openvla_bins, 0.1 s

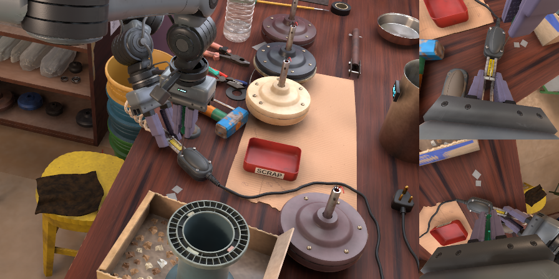R -50 -23 1039, -9 74 66, -92 -32 22, 13. L -88 -2 1137, 35 92 17, -75 39 -54, 25. Camera 782, 9 -74 -66

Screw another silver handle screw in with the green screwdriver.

128 128 128 125 159 156 1 128 128 128 128 128 128 0
